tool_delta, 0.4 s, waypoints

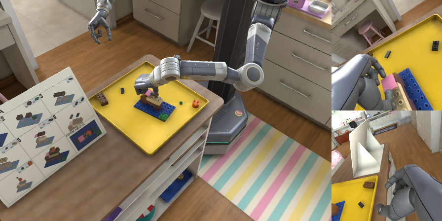R -263 751 1047, 44 57 -69, -84 0 -54, 23, tips 15 20 125, 15 73 125, 7 44 74, -10 41 66, -22 39 59. L -55 839 797, 2 100 3, 86 0 -51, 16, tips 17 -25 106, 17 -67 108, 6 -44 68, -10 -42 60, -21 -41 54. Base. Camera 916, 2 77 64, 100 -3 0

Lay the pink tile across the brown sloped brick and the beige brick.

R500500500500500500501t500500500i500500500m500500500r500500500l500500500 L499501507500499500497t500499499i501504498m500500499r500500500l500500500 B500500500
